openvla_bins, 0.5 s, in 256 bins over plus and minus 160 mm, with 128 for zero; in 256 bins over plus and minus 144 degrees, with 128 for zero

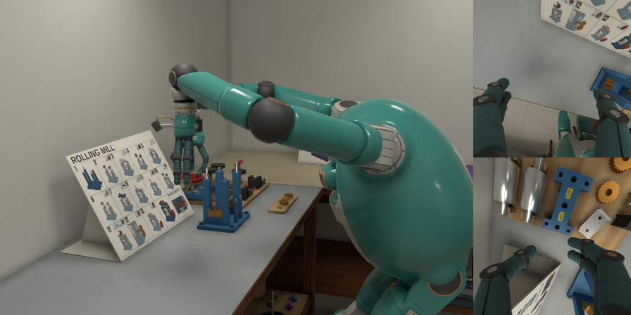R -156 42 1890, -5 97 25, 100 5 3, 49, tips 0 -33 146, 12 32 146, -12 32 146. L -125 35 1416, 1 98 22, 7 -22 97, 126, tips 0 75 145, 12 -74 147, -12 -74 147. Base. Camera 1369, -1 -98 -22

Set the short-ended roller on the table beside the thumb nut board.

102 146 197 127 144 133 98 128 128 128 128 128 128 128 128 128 128 128 128 128 128 128 255 128 128 128 128 128 128 128 128 128 128 128 128
